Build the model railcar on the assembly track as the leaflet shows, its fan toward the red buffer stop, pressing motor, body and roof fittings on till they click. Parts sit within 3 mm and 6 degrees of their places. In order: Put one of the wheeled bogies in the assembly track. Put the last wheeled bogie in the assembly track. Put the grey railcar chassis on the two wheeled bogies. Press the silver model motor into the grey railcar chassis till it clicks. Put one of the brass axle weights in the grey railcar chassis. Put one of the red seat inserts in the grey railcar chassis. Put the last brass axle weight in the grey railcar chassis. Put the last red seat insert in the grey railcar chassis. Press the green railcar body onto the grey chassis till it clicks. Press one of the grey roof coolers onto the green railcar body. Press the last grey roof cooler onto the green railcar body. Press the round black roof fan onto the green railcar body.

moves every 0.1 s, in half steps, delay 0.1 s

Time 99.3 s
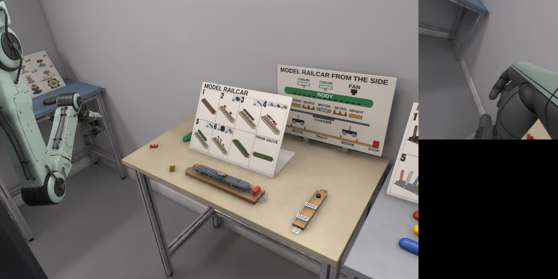C531 R347660534500600500495500600020t522529629i523583630m508552590r487548580e354639426

B492499520
B494499516
R502500501 B496499511
B498499506
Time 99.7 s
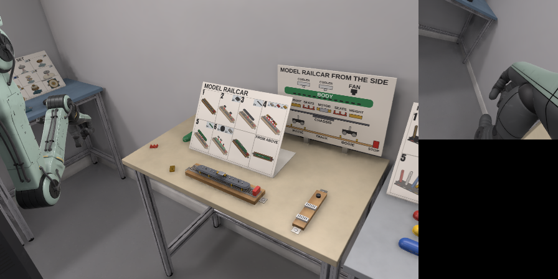C531 R339660532500600500490500600020t522529629i523583630m508552590r487548580e351639425

hold
hold
R518500501500508500500 B500500500
R537500500500518500500
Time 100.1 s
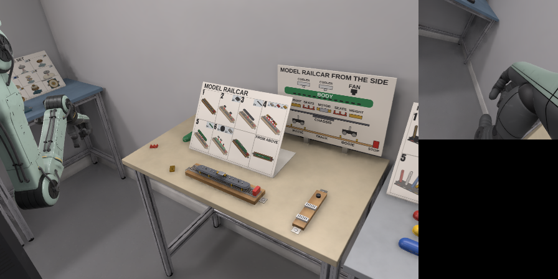C531 R340660532500600500492500600020t522529629i523583630m508552590r487548580e351639424

R555502497500526500500
R570506497502532501500
R576508497502534501500
R579510493500534500500
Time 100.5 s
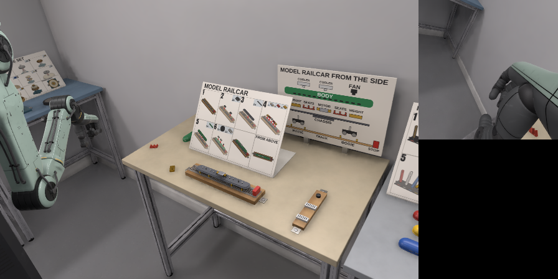C531 R352661532499600501512500599020t522529629i523583630m508552590r487548580e350639422

R579510493501536498500
R581512494501536498500
R582512490501536498500
R582510488501536498500
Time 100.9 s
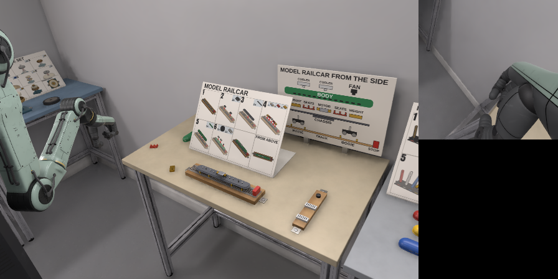C531 R369664530498600501537500593020t522529629i523583630m508552590r487548580e348639421

R585508485502536499500
R586508483502536499500
R586510477501536498500
R585508472501536498500
